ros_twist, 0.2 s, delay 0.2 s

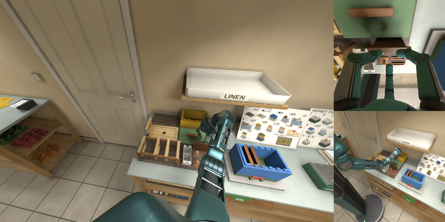R 532 280 1002, -4 -4 -100, 25 -97 3, 36, tips 0 -27 153, 23 13 153, -23 13 152. Base. Head 55 42. Camera 78 69 1641, 43 61 -67, 82 -57 0

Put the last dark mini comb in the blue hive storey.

twist: {linear: {x: 0.001, y: 0.003, z: -0.010}, angular: {x: 0.00, y: 0.00, z: 0.00}}
gripper: {position: 0.037}
thumb: {thumb_x: 0.000, thumb_y: 0.000, thumb_z: 0.000}
index: {index_x: 0.000, index_y: 0.000, index_z: 0.000}
middle: {middle_x: 0.000, middle_y: 0.000, middle_z: 0.000}
cmd_vel: {linear: {x: 0.000, y: 0.000}, angular: {z: 0.00}}
head: {pan: 0.00, tilt: 0.00}
